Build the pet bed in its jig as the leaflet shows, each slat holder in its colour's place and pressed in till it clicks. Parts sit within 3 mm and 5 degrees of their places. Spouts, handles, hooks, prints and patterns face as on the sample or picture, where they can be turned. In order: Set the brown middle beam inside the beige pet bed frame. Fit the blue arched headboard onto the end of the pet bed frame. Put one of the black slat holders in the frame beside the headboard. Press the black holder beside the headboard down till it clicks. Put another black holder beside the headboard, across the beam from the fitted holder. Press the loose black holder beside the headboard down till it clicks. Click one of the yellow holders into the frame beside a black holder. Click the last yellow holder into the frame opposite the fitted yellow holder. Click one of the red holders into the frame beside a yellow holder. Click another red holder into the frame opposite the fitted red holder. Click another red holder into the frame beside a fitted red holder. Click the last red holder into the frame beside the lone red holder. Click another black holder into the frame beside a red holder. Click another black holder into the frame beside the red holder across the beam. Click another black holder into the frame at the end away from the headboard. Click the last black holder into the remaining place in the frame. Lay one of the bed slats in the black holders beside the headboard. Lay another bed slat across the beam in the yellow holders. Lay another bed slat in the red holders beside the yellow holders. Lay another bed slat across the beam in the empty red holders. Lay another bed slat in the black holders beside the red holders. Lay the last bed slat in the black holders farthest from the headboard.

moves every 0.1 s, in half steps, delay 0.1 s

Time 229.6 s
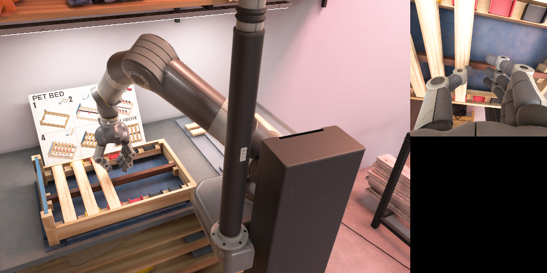C533 R431700516499600499581501558025t500475676i530523678m500523678r470523678e475574450

R570500577500472500500
R570500577500470500500
R570500577500470500500
R572500576500472500500
R570500575500472500500
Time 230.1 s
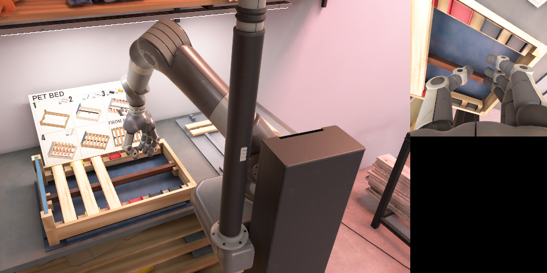C533 R450700538499600499561501579025t500475676i530523678m500523678r470523678e482571467

R570500577500470500500e521504555
R570500577502470500500e522506554
R570500577502472500500
R572500576500472500500
R572502576500470500500
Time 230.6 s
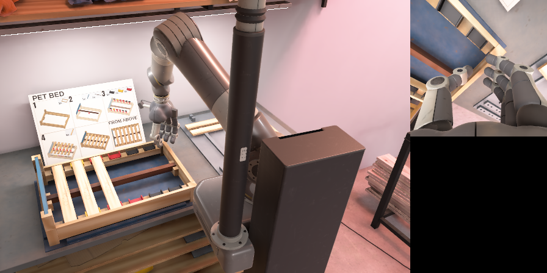C533 R468700557500600499539501592025t500475676i530523678m500523678r470523678e488572480

R570502577500470500500
R568502575500472500500
R570502577502472500500
R572504576502472500500
R570504577500470500500
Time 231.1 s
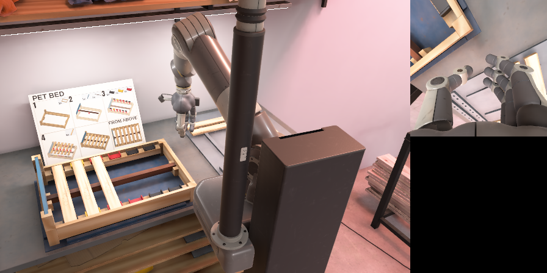C533 R490701580500600499509501600025t500475676i530523678m500523678r470523678e500578501

R570504577500470500500
R570504577502472502500
R570504575502472502500e540536553
R570502575500472500500
R568504577500470500500
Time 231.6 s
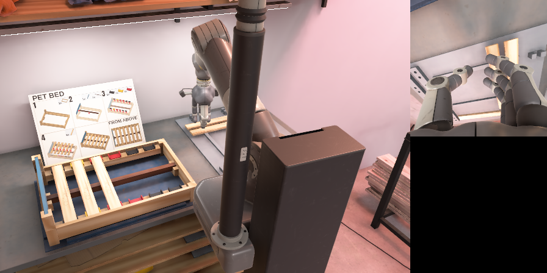C533 R509702602500600499481501598025t500475676i530523678m500523678r470523678e512588517

R570506577502470500500
R568508569502474500500
R555512558502478500500
R537518541502484500500
R518526523
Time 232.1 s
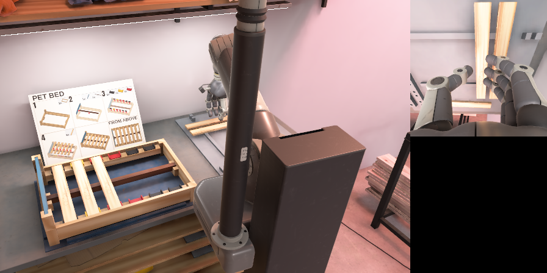C533 R525704619501600499459502591024t500475676i530523678m500523678r470523678e523600528

R507522509
hold
hold
hold
R502526502
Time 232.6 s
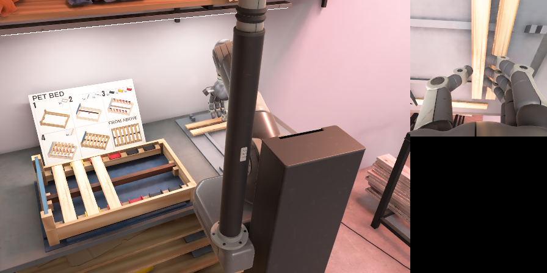C533 R528708622501600499456501590024t500475676i530523678m500523678r470523678e525604530

R502550504
R502548502
R500528502
R500512500
hold
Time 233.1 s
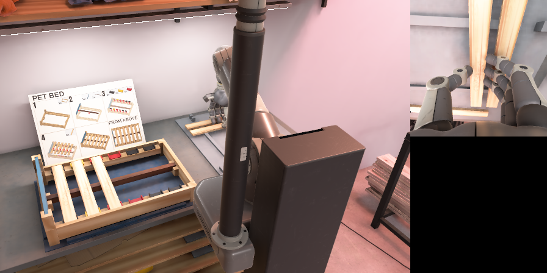C533 R528717623501600499456501590024t500475676i530523678m500523678r470523678e526610532

Rt500504500i500495500m500496500r500495500
Ri500494500m500495500
Rt500505500i500499500m500499500r500499500
Rt500505500m500501500
R500504498t500505500
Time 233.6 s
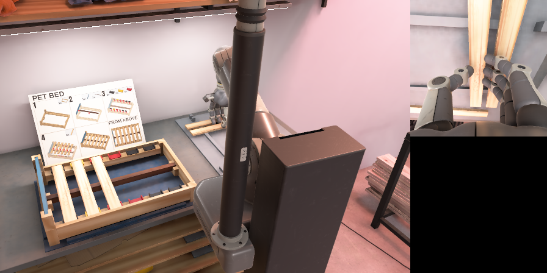C533 R528717623501600499456501590019t500479676i530521679m500521678r470521678e526610532

Rt500505500
Rt500505500
Rt500502499i500497499m500498499r500498499
Rt500505498i500495499m500496499r500496499
Rt500508496i500494498m500495498r500494498
Rt500509496i500494498
R498502500m500496499
R498496500
R500486500
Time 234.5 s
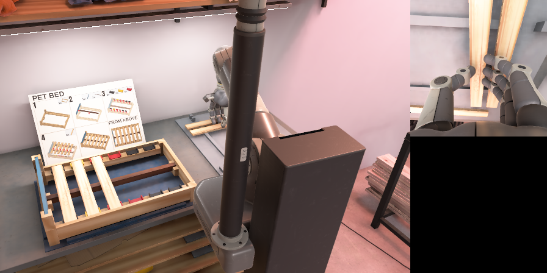C533 R528717623501600499456501590015t500481676i530519678m500519678r470519678e526609532

R500476498
R493470487500504500500
R481468469500510500500
R466468447500518500500
R454470428498526500500
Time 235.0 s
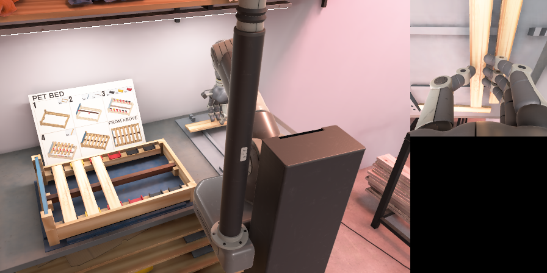C533 R524709616500600500463501593015t500481676i530519678m500519678r470519678e522598527

R447474414498532500500
R443478412500534500500e447434438
R441478411500534500500e447440436
R439478411498534500500e455448435
R437480413498534500500e459454435
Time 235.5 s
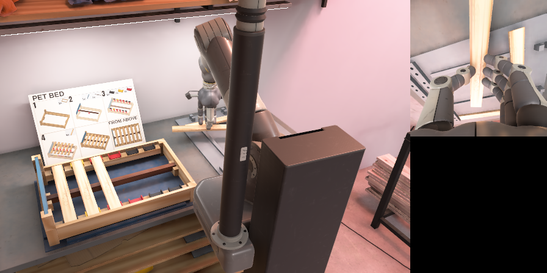C533 R508703592499600500495500600015t500481676i530519678m500519678r470519678e509580509

R437482415498534500500e461460435
R435484415498534502500e463464435
R433488415498532502500
R431490417498532500500
R431492417498534500500
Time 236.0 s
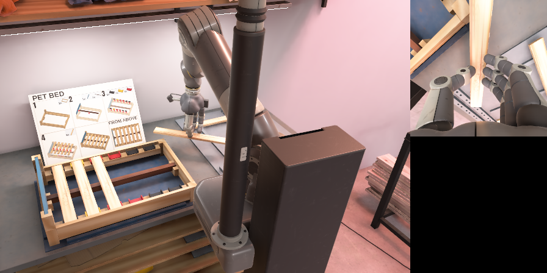C533 R490699568498600500527501596015t500481676i530519678m500519678r470519678e499570490

R429494418498534500500
R429494419500532500500
R427492420500534500500
R425492420500534500500
R423494422500532500500
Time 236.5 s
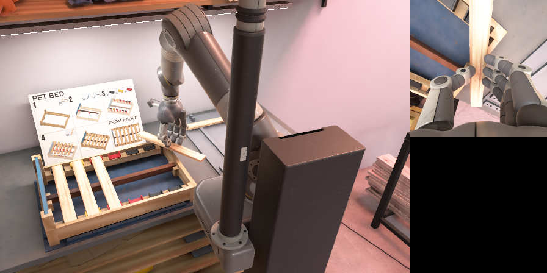C533 R472697548498600501554501584015t500481676i530519678m500519678r470519678e493565475

R424494424498534500500
R424494426498534500500e470504432
R422494426500532500500
R420494426500532502500
R422496430500532502500
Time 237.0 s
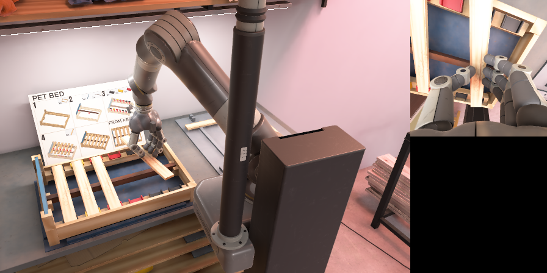C533 R450696526498600501578501563015t500481676i530519678m500519678r470519678e485566456

R431500439500530500500
R442508451500524500500
R463518469500514500500
R485524485
R496516496
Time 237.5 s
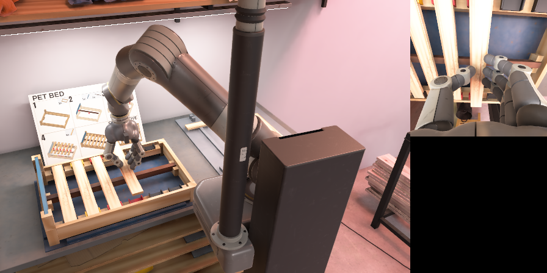C533 R435698513499600503590500544015t500481676i530519678m500519678r470519678e479570443

hold
hold
hold
hold
R500508496
R499516492
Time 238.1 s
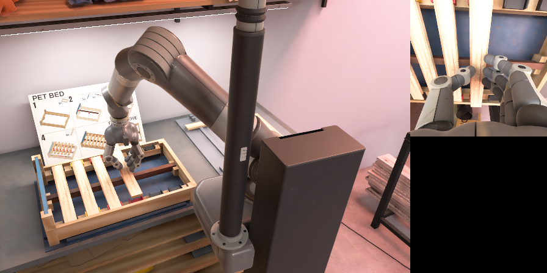C533 R435700512498600502589501545015t500481676i530519678m500519678r470519678e478571443

R502518494
R502514496502500502500
R504510496
R503508494
R502510496496500498500
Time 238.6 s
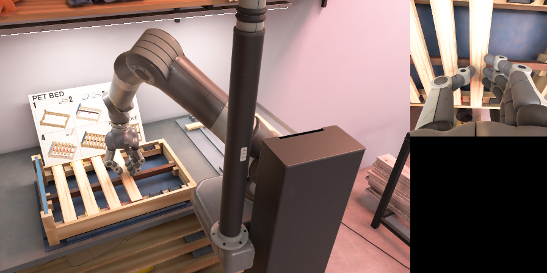C533 R435704511497600503590501545015t500481676i530519678m500519678r470519678e477572443

R500514500494500497500
R500512502
R500508502498500498500
hold
R500502500498500500500
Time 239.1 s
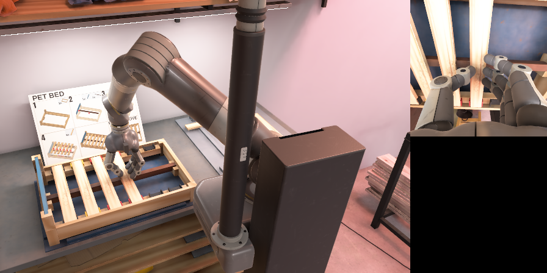C533 R435707511500600500590501544015t500481675i530519678m500519678r470519678e474575445

R500500500
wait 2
Rt500505498i500497499m500498499r500497499
Rt500498500i500501500m500501500r500501500
Rt500494500i500503500m500503500r500503500
Rt500493500i500504500m500504500r500504500
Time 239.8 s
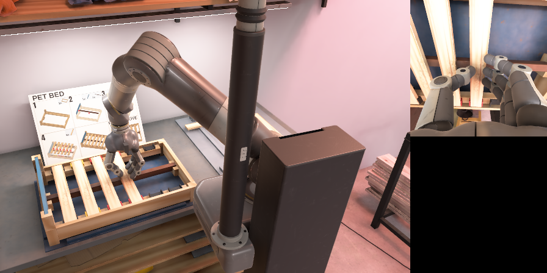C533 R435707511499600499590501544017t500480675i530520678m500520678r470520678e475575446

hold
R500498500
R500486500
R502474502
R509472513500496500500
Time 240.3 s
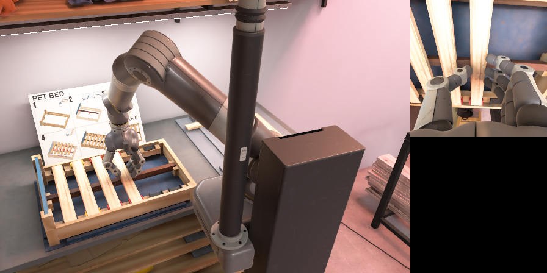C533 R435705511499600499590501545026t500475676i530523678m500523678r470523678e475574445

R518476529500490500500
R532482552500482500500
R546490570500474500500
R553498584500470500500
R555500588500468500500e511504565
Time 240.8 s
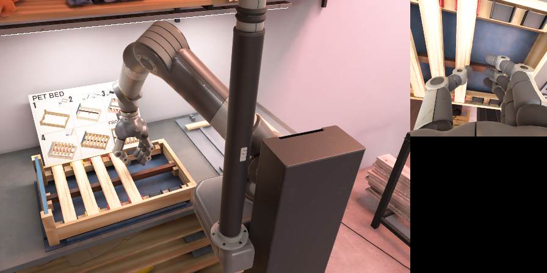C533 R445700526499600499579501561026t500474676i530523678m500523678r470523678e480571457

R555500588500466500500e513506565
R555500586500466500500e517506567
R557500588500466500500e520506569
R557500588500466500500
R557502588502466500500
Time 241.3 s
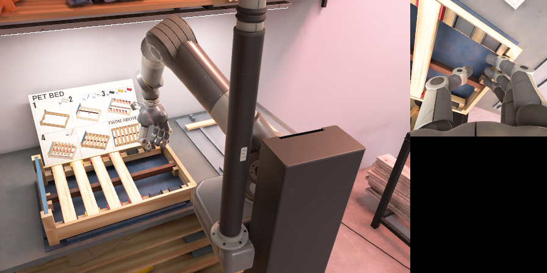C533 R460700551500600498555501584026t500474676i530523678m500523678r470523678e485573476

R555502588502466500500
R555500588500466500500
R557502588500468502500
R557502588500468502500
R555502588500466500500
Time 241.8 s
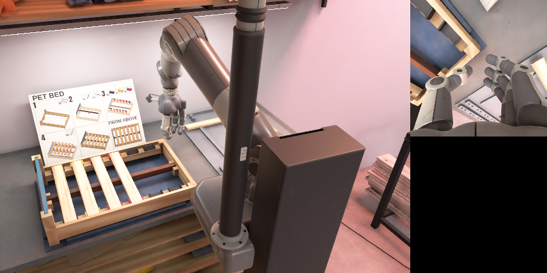C533 R474701573500600498528501596026t500474676i530523678m500523678r470523678e491577491

R555504588502466500500
R555504588502466502500
R557504588500466502500
R557504588500466500500
R555504588502466500500
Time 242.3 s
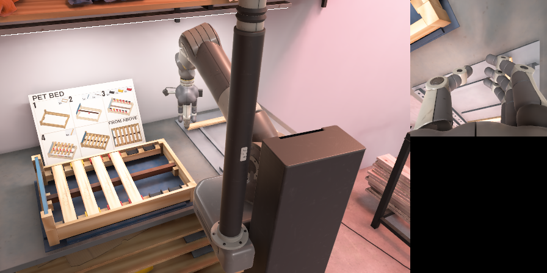C533 R491702600500600498492502600026t500474676i530523678m500523678r470523678e504589514

R555504586502468500500
R555506586502468502500
R553508586502468502500
R548512574502470500500
R539516559502476500500
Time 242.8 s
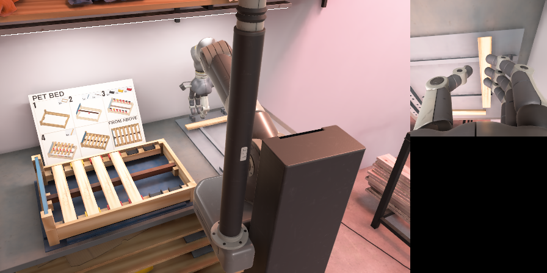C533 R505703622501600499464502593026t500474676i530523678m500523678r470523678e515604527

R521522536502488502500
R509524517502496500500
R500516506
R500504502500500500500
hold
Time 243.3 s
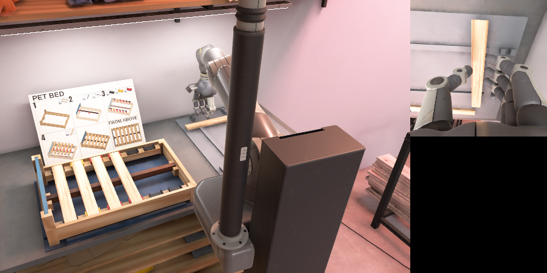C533 R509708629501600499456501590026t500474676i530523678m500523678r470523678e521618534

hold
R500526502
R500550502
R502550502
R500528502
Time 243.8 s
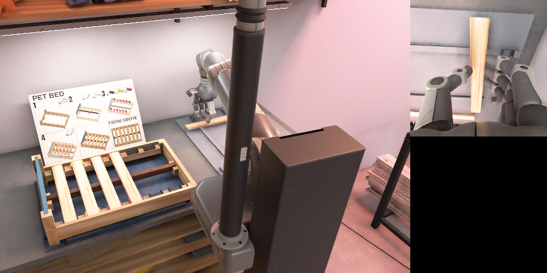C533 R510716629501600498456502590026t500474676i530523678m500523678r470523678e522623535

R500510500
R500502500
hold
Rt500503500i500497500m500497500r500497500
Rt500504500i500496500m500496500r500496500
Ri500496500m500496500r500496500
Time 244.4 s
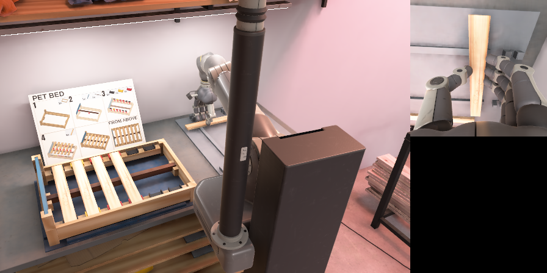C533 R510717629501600499456501590024t500475675i530522678m500522678r470522678e522624535

Rt500504500i500501500m500501500r500501500
Rt500504500
Rt500504500
Rt500504500
Rt500504500
Rt500504500
Rt500504500
Rt500502499i500499500m500499500r500499500
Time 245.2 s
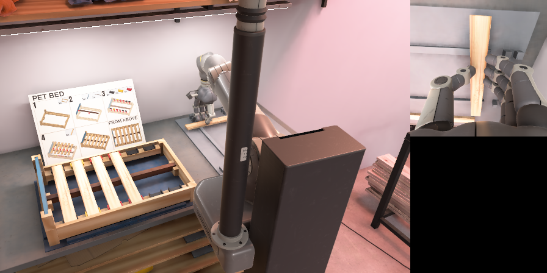C533 R510717629501600499456502590017t500482676i530522678m500522678r470523678e522624535

Rt500505498i500497499m500497499r500497499
Rt500508497i500495499m500495499r500495499
R498500500
R498496500t500508497
R500488500
R500476498
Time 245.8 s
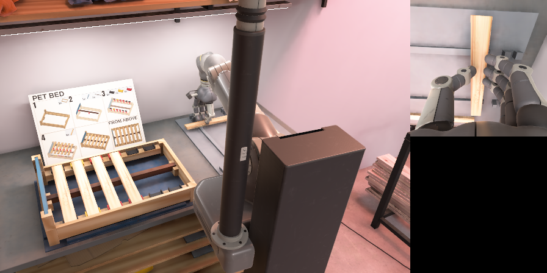C533 R509716629501600499456501590015t500483675i530521678m500521678r470521678e522623535

R495470486502504500500
R488470471500510500500e474438476
R478470450500520500500e461422467
R470474432500530500500
R465478421500534500500
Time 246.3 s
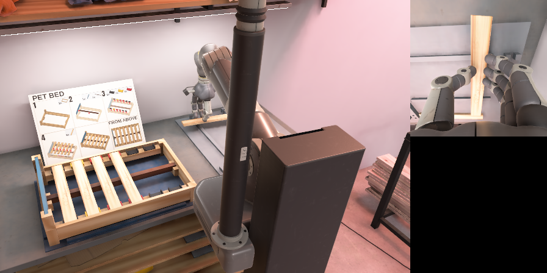C533 R506709621500600499467501594015t500483675i530521678m500521678r470521678e517610530

R461480417498536500500
R459482415498536500500
R457482417498536500500
R455482417498536500500
R455482419498536500500
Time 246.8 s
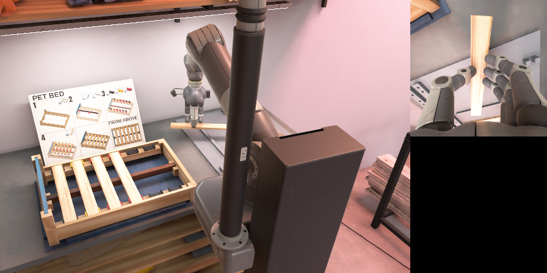C533 R493703595498600500505500600015t500483675i530521678m500521678r470521678e504585510

R451482420498536500500
R451484422500536500500e459466435
R447486422500536500500e461470435
R445486422498536500500
R446488424498536500500
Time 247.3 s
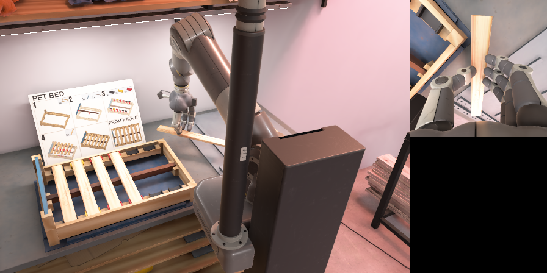C533 R479699573497600501539501592015t500483675i530521678m500521678r470521678e494574492

R446490424498536500500
R442490424500536500500
R442490424500536500500
R440490427500538500500
R438492431500538500500
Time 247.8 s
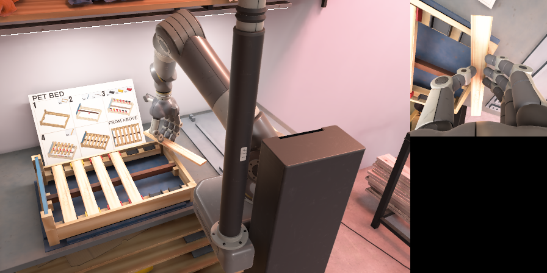C533 R465696554497600502566501575015t500483675i530521678m500521678r470521678e489570478

R436492431498536500500
R436494431498534500500e471506436
R443498440500532500500e469510442
R450504450500526500500
R467516469500516500500
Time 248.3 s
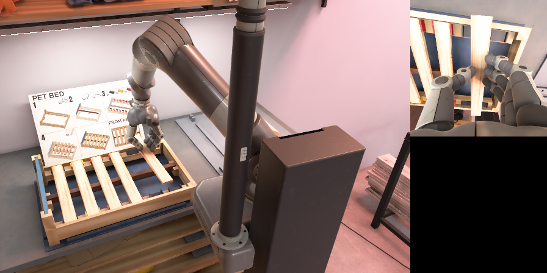C533 R447695535497600503588501547015t500483675i530521678m500521678r470521678e480570458

R485524485
R496516494
hold
hold
R500500500
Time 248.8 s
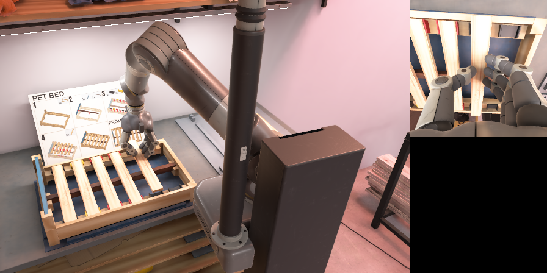C533 R445699533498600503589501545015t500483675i530521678m500521678r470521678e478572457

R500502500
R500508494
R499516488
R499518488
R500514496
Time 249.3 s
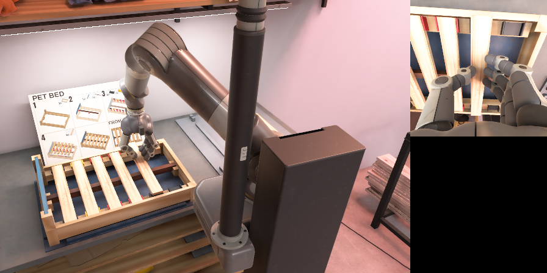C533 R445701531498600503589501545015t500483675i530521678m500521678r470521678e477573457

R502510498
R503508494
R503512494498502498500
R502516496494502497500
R500516500
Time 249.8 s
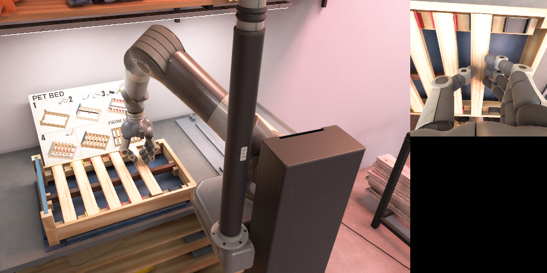C533 R445705530499600501590501544011t500486674i530519677m500520678r470520678e476575458

R498512504496500498500t500506498i500497499m500496499r500496499
Rt500504499i500497499m500497499r500497499
hold
Ri500498500m500498500r500498500
Rt500501500m500498500
R500500500t500501500i500498500r500498500
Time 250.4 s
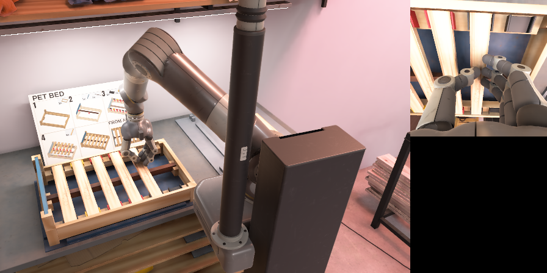C533 R445706531500600499590501544000t500492672i530515676m500515676r470515677e475577459

Rt500502500m500498500
Ri500498500
Rr500499500
Rm500498500r500499500
Rr500499500
Rt500496501i500502501m500501501r500502501
Rt500487502i500507501m500506501r500507501
Rt500483503i500510501m500508501r500509501
Rt500485502i500509501m500509501r500508501
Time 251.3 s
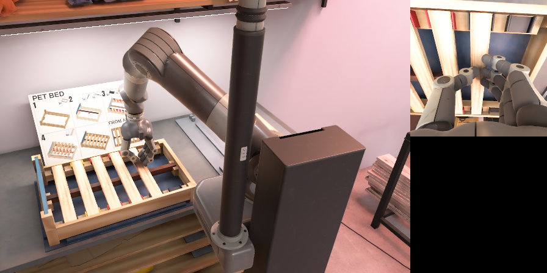C533 R445706530500600499590501544006t500486674i530516677m500516677r470517677e475576459

Ri500508501m500508501r500506501
Rt500495501i500506502m500506501
Rr500503501
R502498502i500500501m500501501r500501501
R500484500i500498500m500498500r500499500
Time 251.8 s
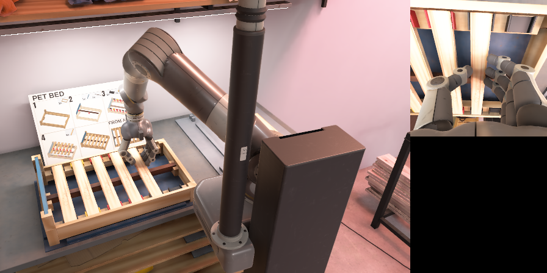C533 R445707531500600499590501544027t500475676i530526679m500525678r470524678e475577459

R504474502
R515472509
R532476519
R557484535
R578492548
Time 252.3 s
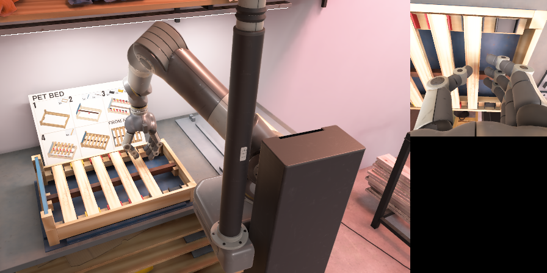C533 R452700535500600499590501544026t500474676i530524679m500523678r470523678e479572461

R589498557500502500500
R593502559
R591502557
R593502557
R593502557
